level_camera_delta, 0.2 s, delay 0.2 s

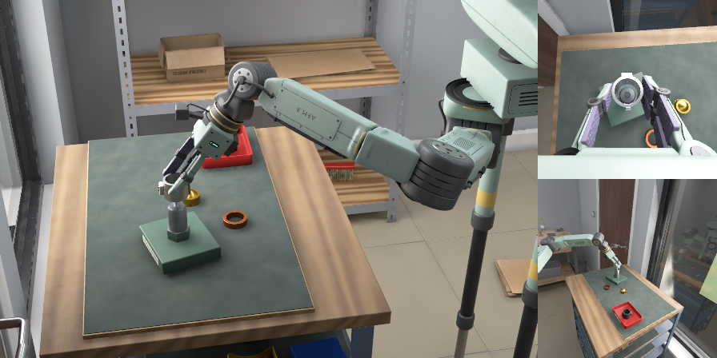R -175 815 1305, -59 81 -5, -9 0 100, 45. Camera 985, 0 53 85, 100 0 0

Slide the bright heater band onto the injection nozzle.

R500556500500500500490
